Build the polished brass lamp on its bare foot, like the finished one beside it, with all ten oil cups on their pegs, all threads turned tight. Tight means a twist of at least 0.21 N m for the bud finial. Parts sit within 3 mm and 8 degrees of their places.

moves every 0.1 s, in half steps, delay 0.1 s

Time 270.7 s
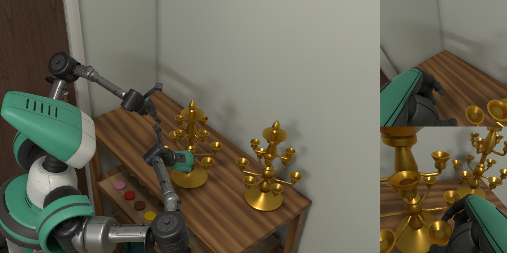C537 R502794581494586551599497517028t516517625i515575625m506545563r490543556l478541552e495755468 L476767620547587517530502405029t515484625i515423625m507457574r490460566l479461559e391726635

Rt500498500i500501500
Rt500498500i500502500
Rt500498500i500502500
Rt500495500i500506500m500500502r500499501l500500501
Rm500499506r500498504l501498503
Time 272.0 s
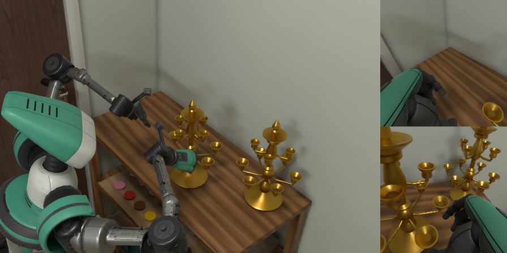C537 R505786573495586552599497514038t515510625i515583625m506543574r490540566l479539559e494754462 L464775621548586516530502405029t515484625i515423625m507457574r490460566l479461559e384730640

R531462412e471504415 L480514500
R529472408e459508412
R528476406500498500500
R522482405 L498500500
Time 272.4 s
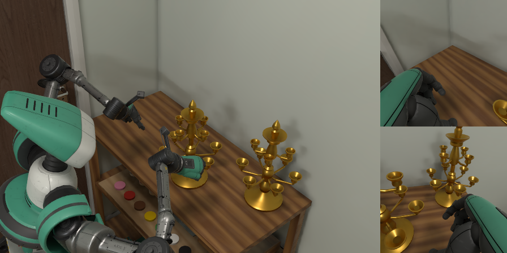C537 R510778555496585552599497512038t515510625i515583625m506543574r490540566l479539559e487754445 L460777621548586516530502405029t515484625i515423625m507457574r490460566l479461559e380733642

R517480409498496500500
R511484415498494500500
R505488434
R502492454
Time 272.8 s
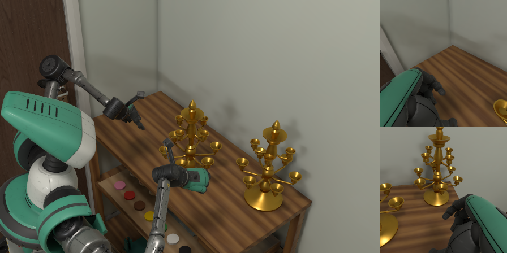C537 R514775537494586551599497515038t515510625i515583625m506543574r490540566l479539559e477760429 L460777621547587516530502405029t515484625i515423625m507457574r490460566l479461559e379733642

R500496478500498500500
hold
R500500500
hold
